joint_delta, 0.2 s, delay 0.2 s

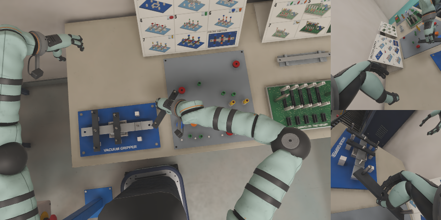R joints 85 65 -98 111 75 -33 38, 475 -145 90, 0 0 -100, 67 75 0, 19, tips 12 22 104, 21 53 106, 6 54 105. L joints 91 31 -43 35 118 -95 -12, 662 122 295, 0 0 -100, -49 87 0, 50, tips 13 -8 105, 20 -71 106, 5 -71 106. Torso joints 299. Base. Camera 308 -125 1042, 17 -2 -99, -15 -99 0

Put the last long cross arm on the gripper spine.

R538437494479693514236485t502520494i498490497m499491496 L499500500501500501500500t500500500i500499500m500499500
